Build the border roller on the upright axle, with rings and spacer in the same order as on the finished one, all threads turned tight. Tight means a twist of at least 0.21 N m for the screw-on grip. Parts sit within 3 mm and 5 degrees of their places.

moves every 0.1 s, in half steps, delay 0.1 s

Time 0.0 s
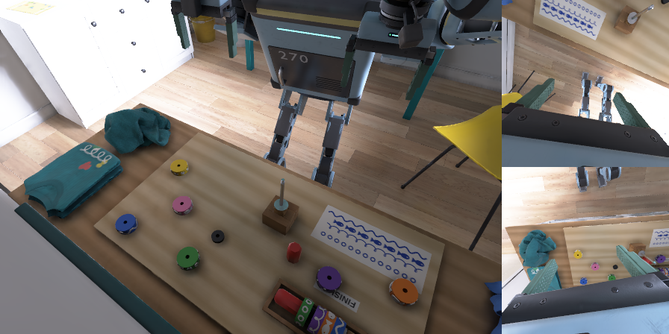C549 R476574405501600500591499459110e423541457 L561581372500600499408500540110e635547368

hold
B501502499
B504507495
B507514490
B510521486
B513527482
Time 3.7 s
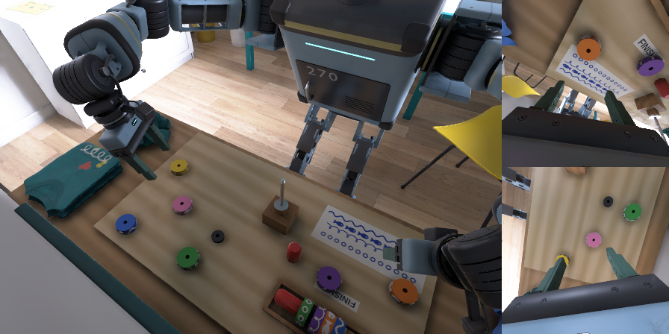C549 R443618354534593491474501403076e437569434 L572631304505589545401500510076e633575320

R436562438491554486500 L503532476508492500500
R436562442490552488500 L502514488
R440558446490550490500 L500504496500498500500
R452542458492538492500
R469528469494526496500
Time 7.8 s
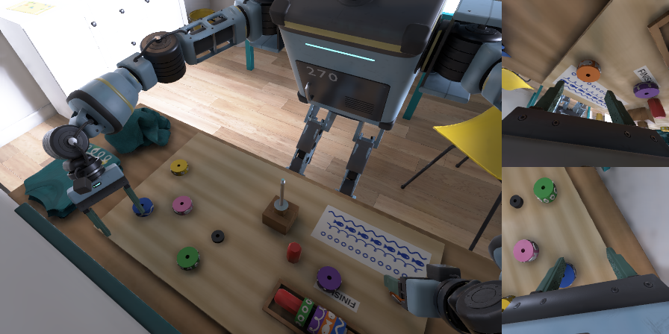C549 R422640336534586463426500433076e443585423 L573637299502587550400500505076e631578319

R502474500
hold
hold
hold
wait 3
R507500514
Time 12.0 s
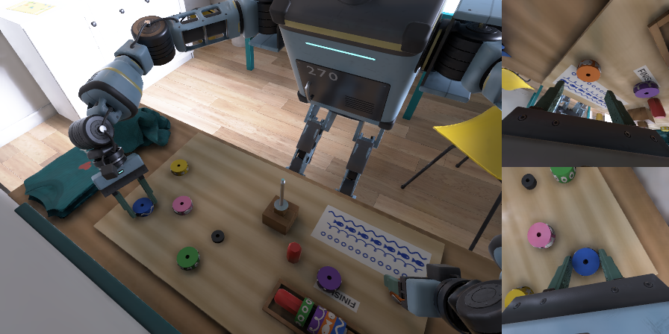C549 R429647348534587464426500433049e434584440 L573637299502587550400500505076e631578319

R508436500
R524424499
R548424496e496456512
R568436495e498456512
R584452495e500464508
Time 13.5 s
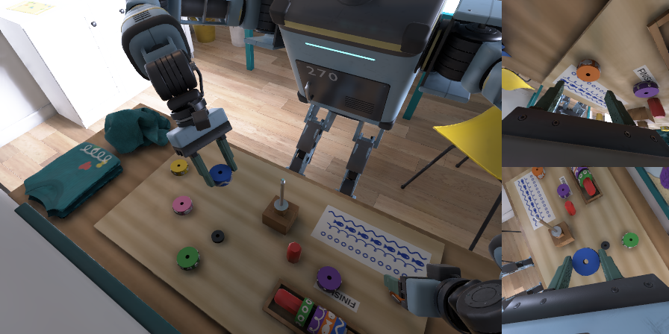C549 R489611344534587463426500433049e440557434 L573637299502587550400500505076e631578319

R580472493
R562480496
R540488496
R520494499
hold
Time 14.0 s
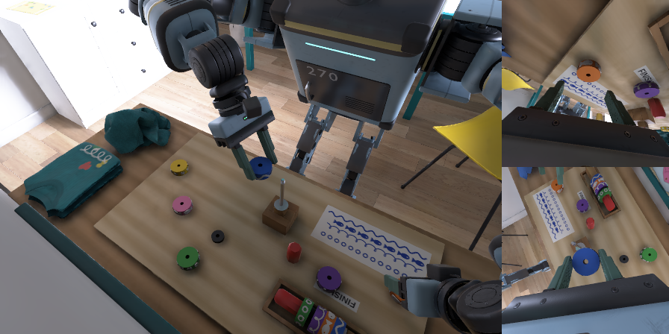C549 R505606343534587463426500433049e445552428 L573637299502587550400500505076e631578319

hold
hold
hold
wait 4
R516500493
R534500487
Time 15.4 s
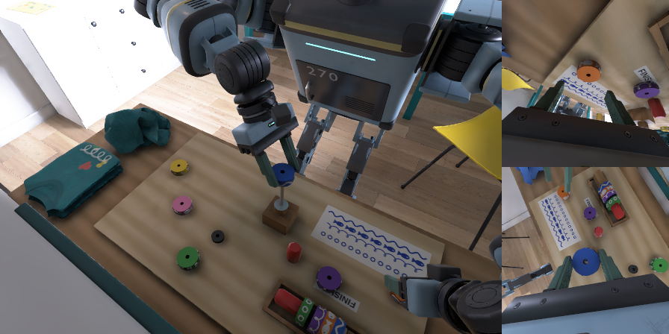C549 R515607339534587463426500433049e451550421 L573637299502587550400500505076e631578319

R502516500
R502514500
R500512500
R500510500
R500508502
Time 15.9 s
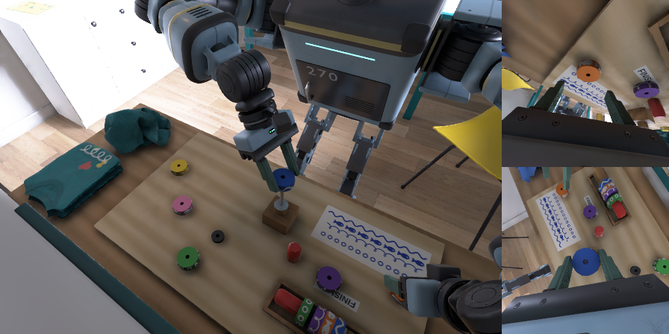C549 R515611339534587463426500433049e451552420 L573637299502587550400500505076e631578319

R500506502
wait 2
R502504502
R504502502
R504502502
R504500502
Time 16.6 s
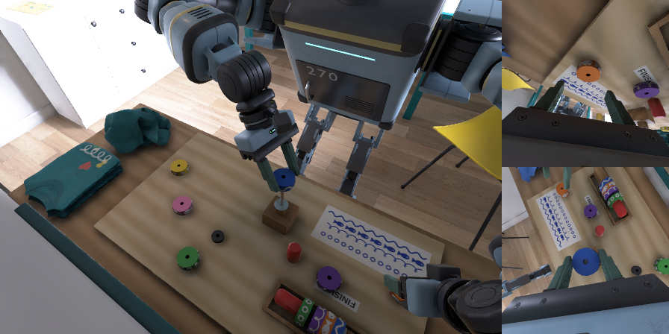C549 R516611339534587463426500433049e451552420 L573637299502587550400500505076e631578319

R502500502
R500502500
R498504498
R496506498
hold
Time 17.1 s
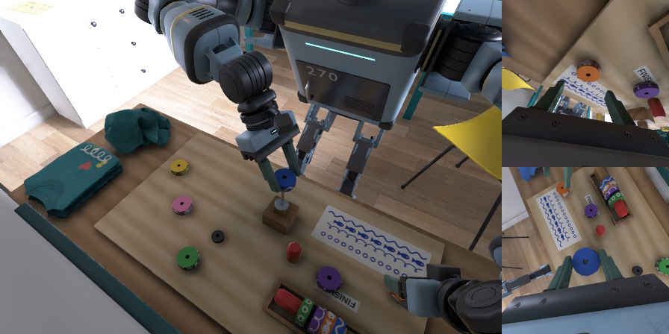C549 R516612339534587463426500433049e451552420 L573637299502587550400500505076e631578319

hold
hold
R500514500
R500532500
R500548500
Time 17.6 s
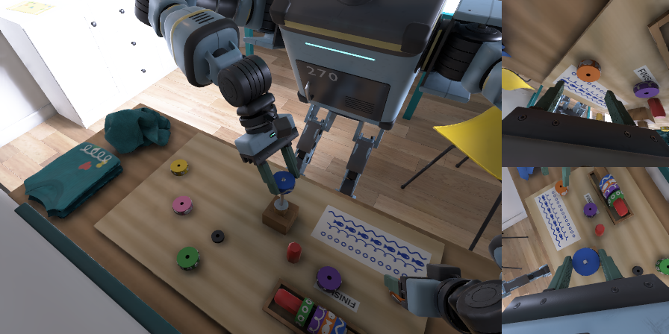C549 R516616339534587463426500433049e451554420 L573637299502587550400500505076e631578319

R502556500
R502558500
R500552500e502514492
R500538500e502510494
R500524502
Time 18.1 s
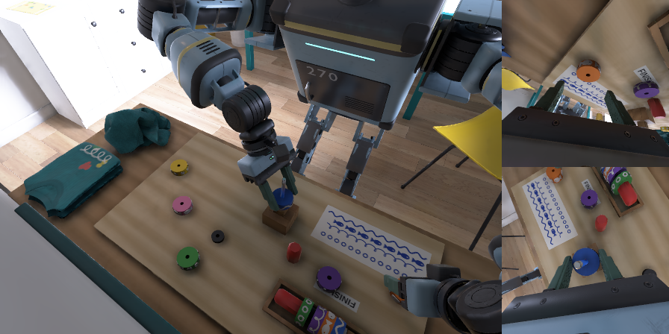C549 R516629339534587463426500433049e451559417 L573637299502587550400500505076e631578319

R500512502
hold
hold
R500500500500500500523
hold
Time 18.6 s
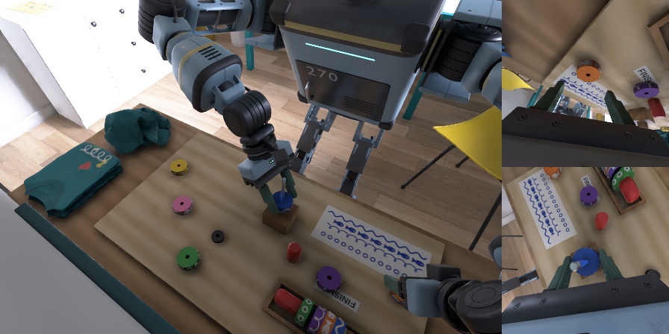C549 R516631339534587463426500433049e451560417 L573637299502587550400500505076e631578319

hold
hold
hold
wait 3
R494484508 L500514500
R483468519 L500526500
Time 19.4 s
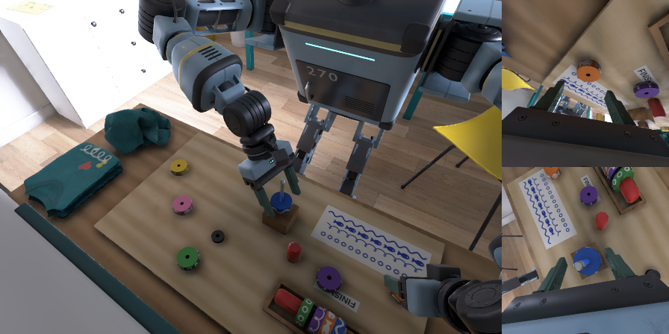C549 R516631339534587463426500433072e451559418 L573637299502587550400500505076e631579319

R461468535 L500534500
R442480546500500500480 L498538500
R427502519 L498534500
R419522479 L500524500500500500460
R420536451e492540496 L500512498500500500460
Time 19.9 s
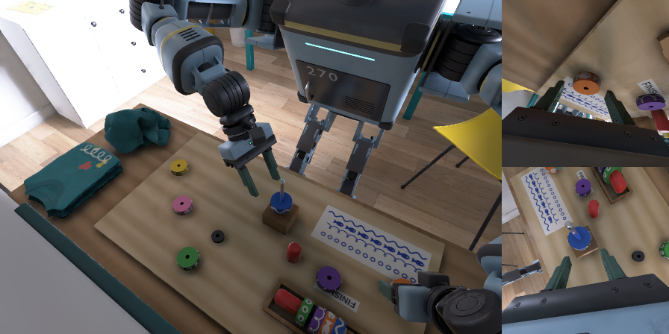C549 R501626346534587463426500433052e442562429 L573646299502587550400500505074e629583319

R424538439e501540482 L500506500500500500460
R430536439 L500500500500500500460
R436532444 L500500500500500500490
R450526458 L500500500500500500490
R467516471 L500500500500500500490
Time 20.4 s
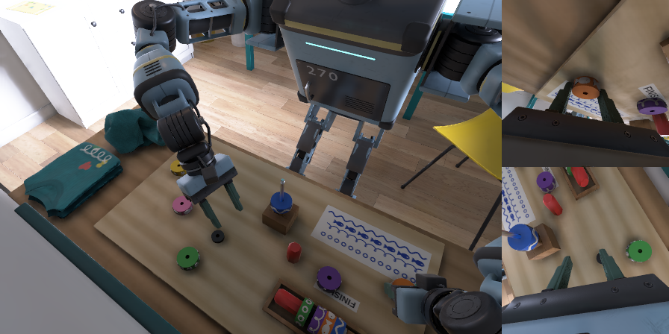C549 R482635331534587463426500433052e443573423 L573647299502587550400500505048e629583319

R483508487
R496502496
hold
hold
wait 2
L500478500
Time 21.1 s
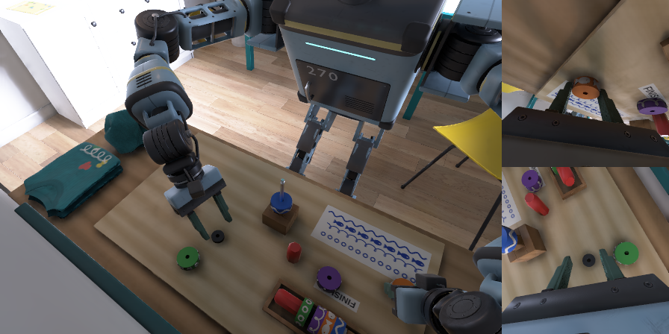C549 R479637328534587463426500433052e444574422 L573647299502587550400500505048e629583319

L498454500
L486428507e500462500
L473414517
L449418532
L430434543
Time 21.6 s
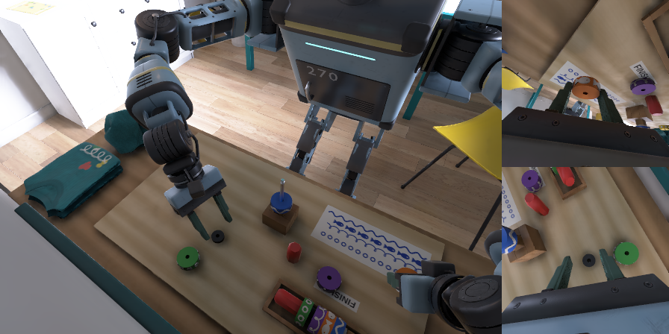C549 R479637328533587463426500433052e444574422 L570633301502587550400500505048e629576319

L418448549
L412456553e442478498
L410460555500500500500e440476502
L412460555e436476504
L412460553e432478509
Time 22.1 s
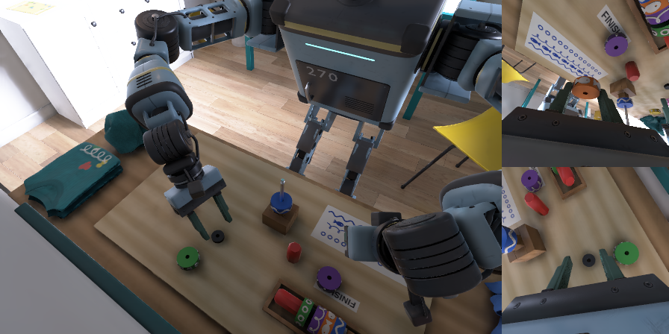C549 R479637328533587463426500433052e444574422 L545617316503587550400500505048e612569319

L412462553e426484511
L414464553e427484515
L420466549e431484519
L439472536e445488516
L461484523e464490513
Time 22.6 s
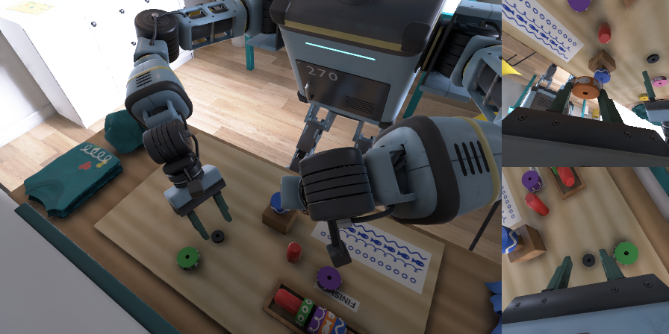C549 R479637328533587463426500433052e444574422 L524608328503587550400500505048e596565323

L480490511e480494507
L494498504e496500502
hold
hold
hold
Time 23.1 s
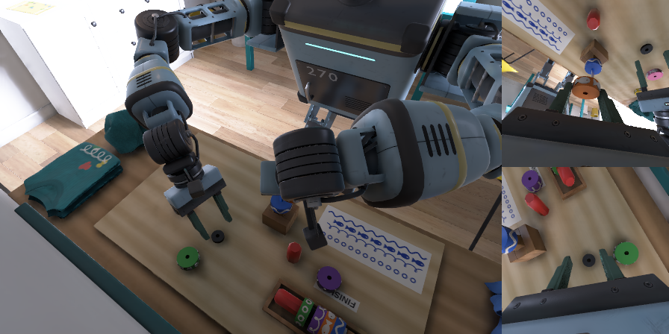C549 R479637328533587463426500433052e444574422 L519605332503587550400500505048e591563324

hold
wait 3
L495500518
L487500535
L482502543
L484504543
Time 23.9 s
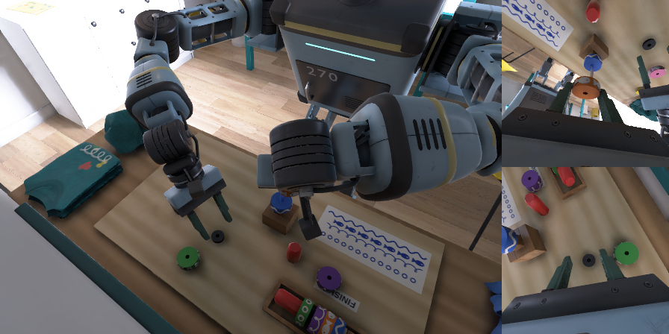C549 R479637328533587463426500433052e444574422 L517606337503587550400500505048e591563325

L489508530
L494512512
L498516502
L500516500
L500514500
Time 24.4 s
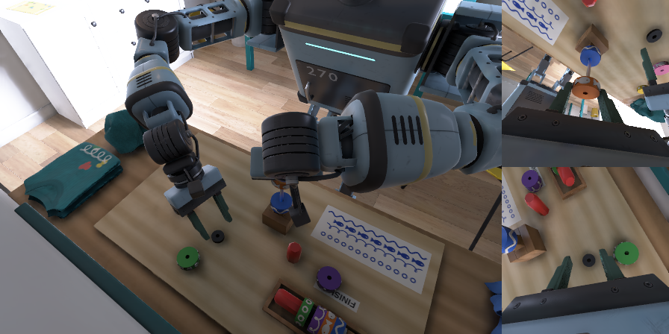C549 R479637328534587463426500433052e444574422 L515609342503587550400500505048e589565325

L500510500
L500510500
L500508500
hold
L502502500
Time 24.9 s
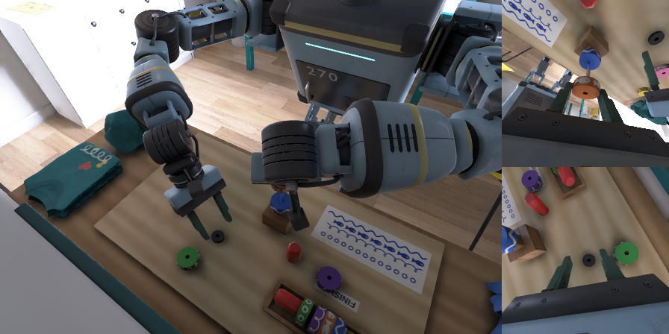C549 R479637328534587463426500433052e444574422 L515611342503587550400500505048e589566324

hold
L500500500
L498502500
L500518500
L500538500e498510498
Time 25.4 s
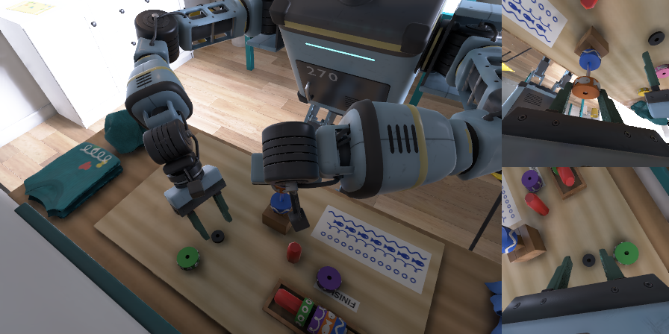C549 R479637328534587463426500433052e444574422 L515613342503587550400500505048e590567324

L500554500
L500558500
L502548500
L502530500
L500514500
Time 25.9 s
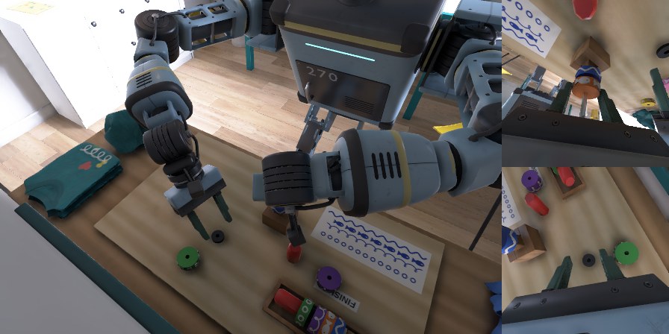C549 R479637328534587463426500433052e444574422 L515626342503587550400500505048e590573324

hold
hold
hold
L500500500500500500523
hold
hold
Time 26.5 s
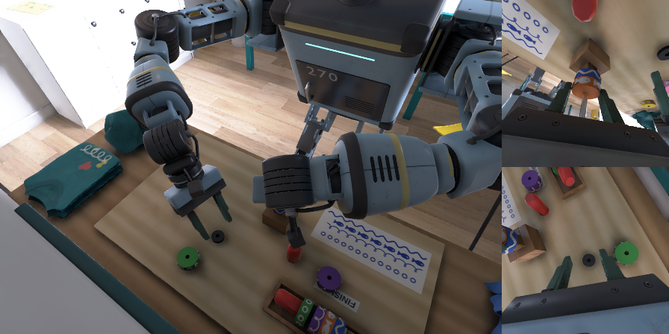C549 R479637328533587463426500433052e444574422 L515626342503587550400500505065e589573324

hold
hold
hold
L500482488
L499466472
L500468442
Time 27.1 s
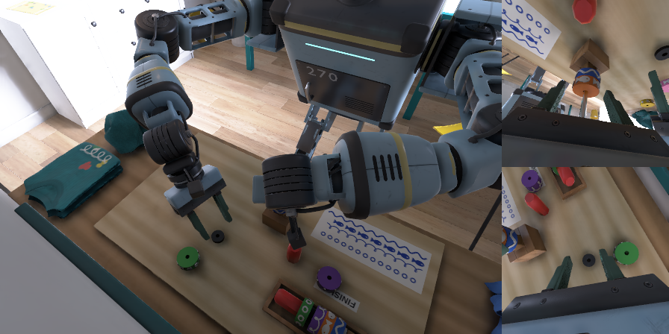C549 R479637328534587463426500433052e444574422 L515623339502587550400500505071e589572324

L507482416500502500505
L531496407500508500500e498500502
L557508412500514500500e514500495
L575516419500518500500
L579528427500520500500
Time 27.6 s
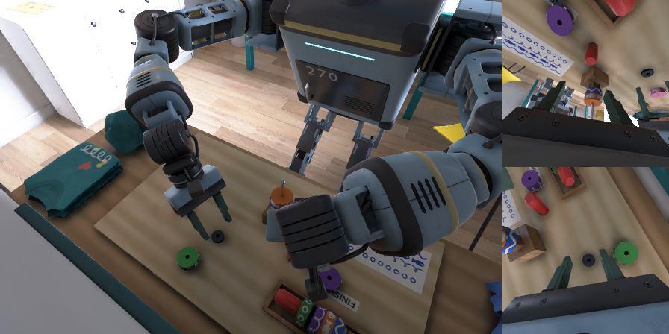C549 R479637328533587463426500433052e444574422 L526622316507587550401500514077e590572323

L568548439500522500500
L552562454500520498500
L531560475498516498500
L514546489498512500500
L504524498
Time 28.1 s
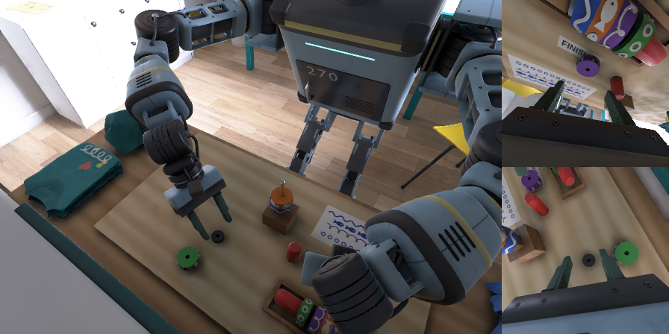C549 R479637328534587463426500433052e444574422 L538634305515587548404500530076e593579322

L500508500
hold
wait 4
L500512500
L500526500
L500536500e494512502
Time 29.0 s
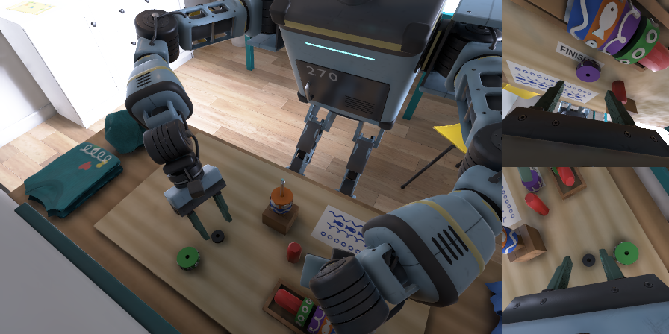C549 R479637328533587463426500433052e444574422 L538638305515587547405500531076e592582322

L500538500
L500532500
L500524500
L500512500
hold
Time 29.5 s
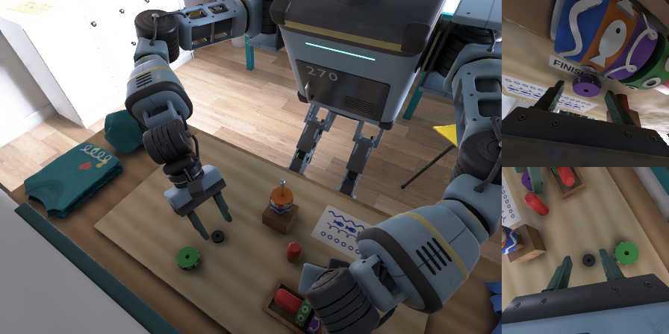C549 R479637328533587463426500433052e444574422 L538646305516587548405500531076e591585323

hold
L500500498500500500460
L500500498500500500460
L500500500500500500460
L500500502500500500460
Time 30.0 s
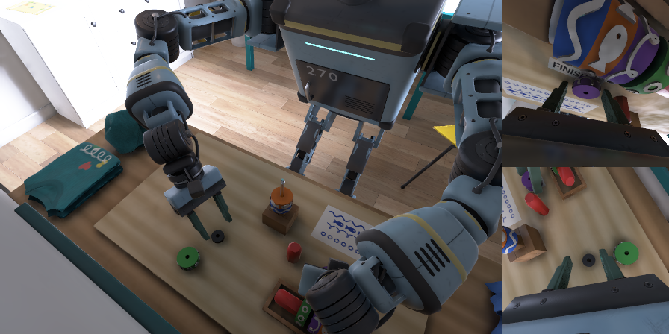C549 R479637328534587463426500433052e444574422 L538647305516587547405500531049e591585323

L500500500500500500460
L500500500500500500490
L500500500500500500490
L500500500500500500490
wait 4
L500480500
L498456502500498500500
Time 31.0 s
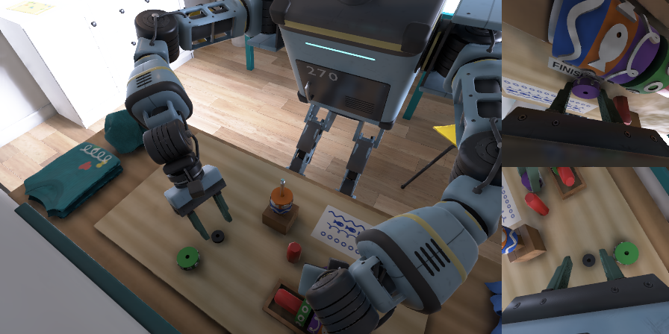C549 R479637328534587463426500433052e444574422 L538646305516587548405500531048e591585323

L492428508500492500500
L485412519500486500500e518448495
L473408535500484500500
L464414551500484500500
L454424564502484500500
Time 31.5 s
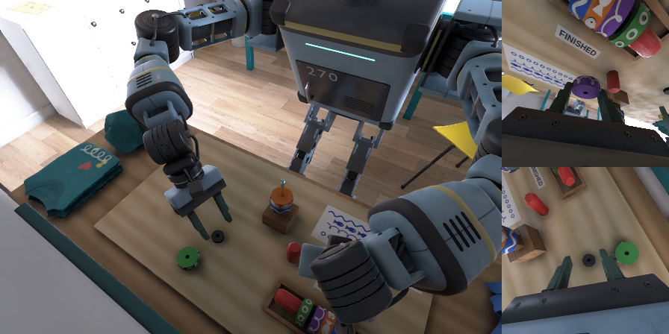C549 R479637328534587463426500433052e444574422 L534625311510587548402500521048e595573322

L451432570502484500500
L451438570500486500500
Re500500500 L456444564500488500500e486464511
L466456549502490500500
L477470533502492500500
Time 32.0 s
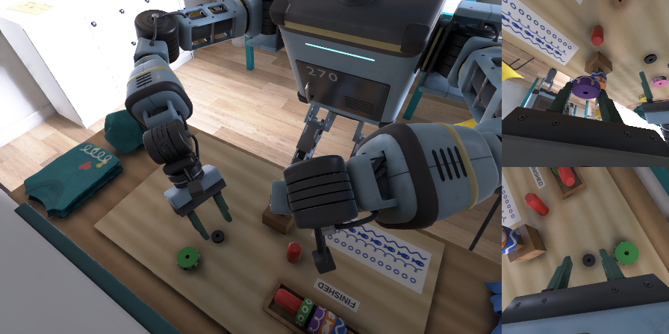C549 R479637328534587463426500433052e444574422 L521608329504587549400500508048e592564324

L489486516
hold
L500500498
hold
hold
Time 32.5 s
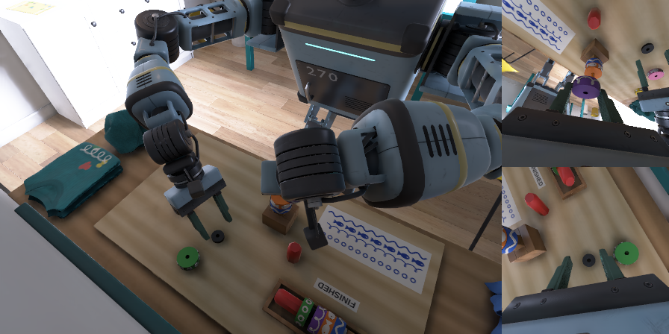C549 R479637328534587463426500433052e444574422 L519605332503586550400500505048e591563324

hold
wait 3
L493500518
L485500537
L482502545
L484504541
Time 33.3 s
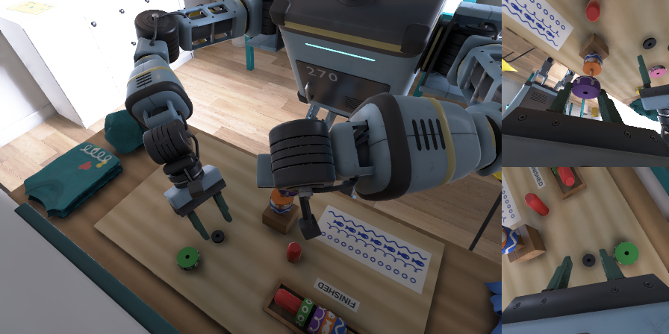C549 R479637328533587463426500433052e444574422 L517606337503587550400500505048e591563325

L489508528
L494510512
L498514504
L500516500
L500516500
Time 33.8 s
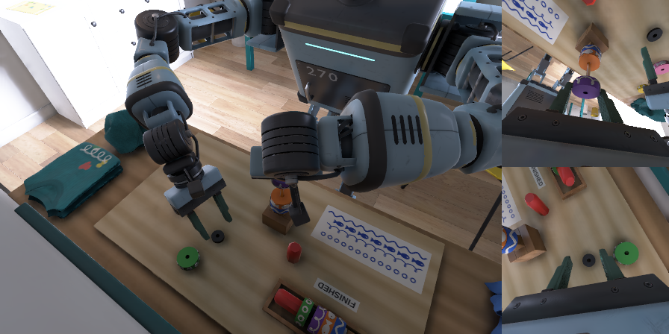C549 R479637328534587463426500433052e444574422 L515609342503587550400500505048e589565325

L500512500
L500508500
L502508500
hold
hold
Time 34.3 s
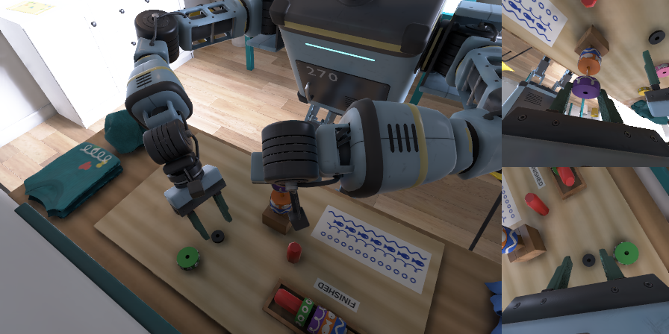C549 R479637328534587463426500433052e444574422 L515612342503587550400500505048e590566324

hold
L500514500e500500500
L500528500e500504498
L500538500
L500540500
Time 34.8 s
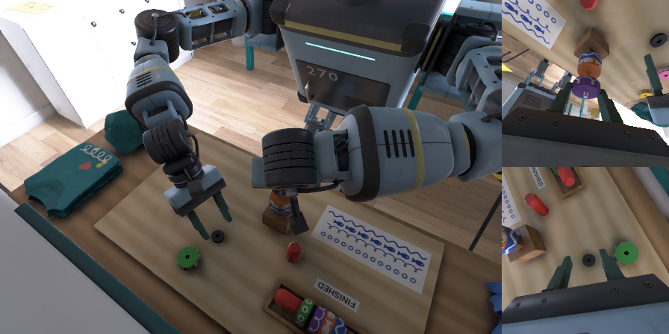C549 R479637328534587463426500433052e444574422 L515616342503587550400500505048e590567324

L500532500
L500522500
L500510500
hold
hold
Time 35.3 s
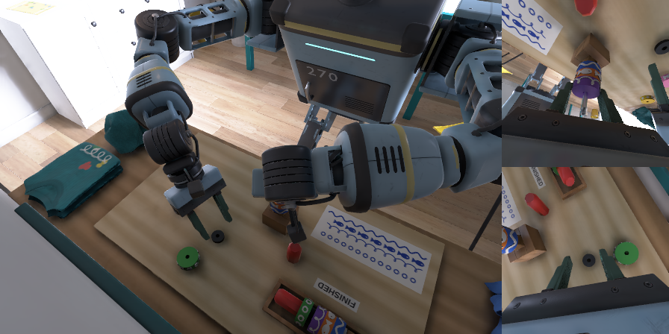C549 R479637328533587463426500433052e444574422 L515622342503587550400500505048e589571324

L500500500500500500524
hold
hold
hold
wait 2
R500512498 L500484490
